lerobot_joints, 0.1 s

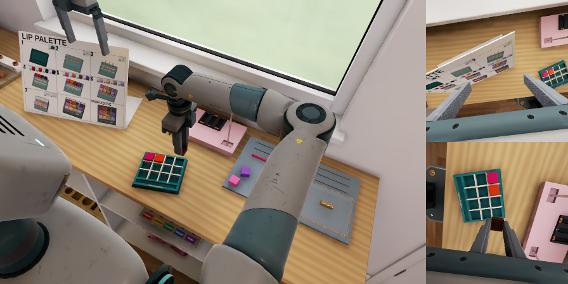R joints 94 7 -96 97 -87 85 -3, 537 78 105, -1 0 -100, 100 5 -1, 28. L joints 116 58 -97 86 -77 106 -151, 605 458 317, 0 0 -100, 0 -100 0, 128. Torso joints 655. Base. Camera 42 -243 813, 60 26 -76, 45 -89 6
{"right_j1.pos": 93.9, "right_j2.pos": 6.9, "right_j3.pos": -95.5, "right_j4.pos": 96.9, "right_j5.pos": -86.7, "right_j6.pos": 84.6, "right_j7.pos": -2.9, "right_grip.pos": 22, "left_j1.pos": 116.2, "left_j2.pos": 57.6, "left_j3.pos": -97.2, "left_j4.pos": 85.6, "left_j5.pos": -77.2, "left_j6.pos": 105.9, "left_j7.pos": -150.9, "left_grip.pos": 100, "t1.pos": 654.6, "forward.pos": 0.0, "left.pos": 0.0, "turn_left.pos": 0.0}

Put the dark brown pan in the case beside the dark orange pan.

{"right_j1.pos": 92.6, "right_j2.pos": 2.8, "right_j3.pos": -95.8, "right_j4.pos": 94.4, "right_j5.pos": -87.8, "right_j6.pos": 84.1, "right_j7.pos": -12.0, "right_grip.pos": 0, "left_j1.pos": 116.2, "left_j2.pos": 57.5, "left_j3.pos": -97.2, "left_j4.pos": 85.6, "left_j5.pos": -77.1, "left_j6.pos": 105.9, "left_j7.pos": -150.9, "left_grip.pos": 100, "t1.pos": 654.5, "forward.pos": 0.1, "left.pos": 0.0, "turn_left.pos": 0.0}
